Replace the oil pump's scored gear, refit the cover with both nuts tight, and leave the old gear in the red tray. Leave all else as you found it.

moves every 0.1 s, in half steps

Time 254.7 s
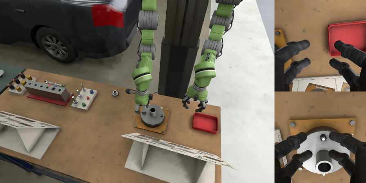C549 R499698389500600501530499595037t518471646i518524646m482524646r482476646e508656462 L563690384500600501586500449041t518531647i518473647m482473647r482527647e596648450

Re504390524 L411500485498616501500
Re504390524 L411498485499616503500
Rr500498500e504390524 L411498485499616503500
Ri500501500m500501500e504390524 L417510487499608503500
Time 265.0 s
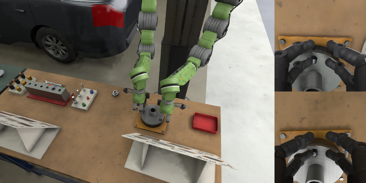C549 R496704395500600499530501595019t518483646i518517647m482517646r482479647e508660470 L528704378500600501470501405019t518518647i518483647m482479647r482517647e578648437

R520502466 L486500540
R493504456 L513502549
R470498475 L535500527
R467496509 L537498496
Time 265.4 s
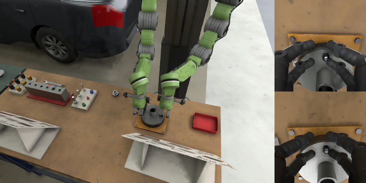C549 R494705389501600501529499596019t518483646i518517647m482523648r482483647e507657463 L531704384499600499470499404019t518518647i518483647m482482647r482520647e580651443

R482498540 L521502467
R509500548m500494498 L491504456
R532500526m500498499 L465498473
R536498494 L464498508
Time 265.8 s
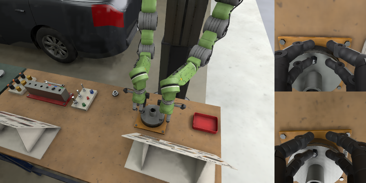C549 R496704395500600499530501595019t518483646i518517647m482517646r482479647e508660470 L528704378500600501470501405019t518518647i518483647m482479647r482517647e578648437

R522502465e505492487 L486500540e500518522
R493504456m500501500e493478456 L515502548m500503499
R470498475 L537498526m500501500
R467496509 L537498496
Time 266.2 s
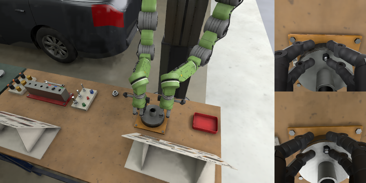C549 R494705389501600501529499596019t518483646i518517647m482523647r482483647e507657463 L531704384499600499470499404019t518518647i518483647m482483647r482520647e580652443

R482498540m500494499 L519504466
R509500548m500493499 L491504456
R533500528m500498500 L466496475
R537498496 L464496508
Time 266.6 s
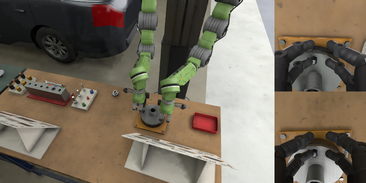C549 R496704395500600499530501595019t518483646i518517647m482517646r482479647e508660470 L528704378500600501470501405019t518518647i518483647m482479647r482517647e578648437

R522502465502500499500 L484500539
R494504455 L514502550m500503499
R472498475 L537498528m500501500
R467496509 L537498496
